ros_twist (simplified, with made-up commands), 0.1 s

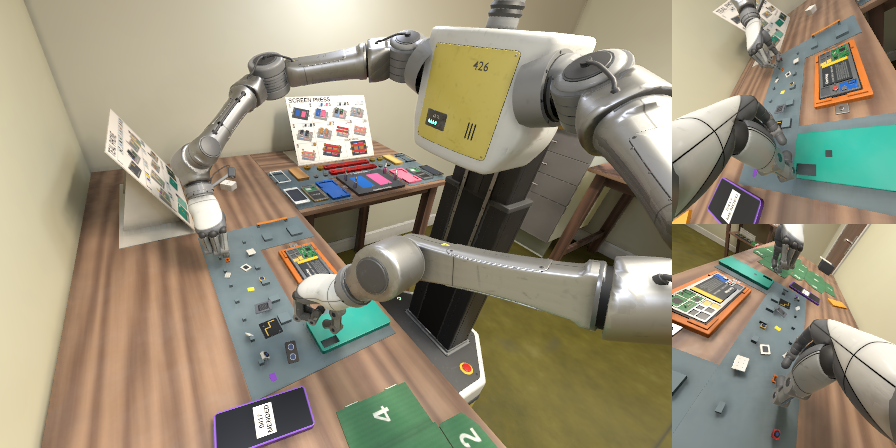R 648 -162 30, -13 4 -99, 12 99 2, 4, tips 17 36 123, 19 66 124, 7 47 80, -11 44 71. L 546 160 54, 0 0 -100, -50 87 0, 2, tips 17 -37 122, 19 -65 124, 7 -47 80, -11 -44 71. Base. Camera 744 495 528, -45 -71 -54, -86 50 7

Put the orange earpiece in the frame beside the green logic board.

right_twist: {linear: {x: -0.006, y: 0.000, z: -0.055}, angular: {x: 0.00, y: 0.00, z: 0.00}}
right_gripper: {position: 0.004}
right_thumb: {thumb_x: 0.000, thumb_y: 0.000, thumb_z: 0.000}
right_index: {index_x: 0.000, index_y: 0.000, index_z: 0.000}
right_middle: {middle_x: 0.000, middle_y: 0.000, middle_z: 0.000}
right_ring: {ring_x: 0.000, ring_y: 0.000, ring_z: 0.000}
left_twist: {linear: {x: 0.000, y: 0.000, z: 0.000}, angular: {x: 0.00, y: 0.00, z: 0.00}}
left_gripper: {position: 0.002}
left_thumb: {thumb_x: 0.000, thumb_y: 0.000, thumb_z: 0.000}
left_index: {index_x: 0.000, index_y: 0.000, index_z: 0.000}
left_middle: {middle_x: 0.000, middle_y: 0.000, middle_z: 0.000}
left_ring: {ring_x: 0.000, ring_y: 0.000, ring_z: 0.000}
cmd_vel: {linear: {x: 0.000, y: 0.000}, angular: {z: 0.00}}
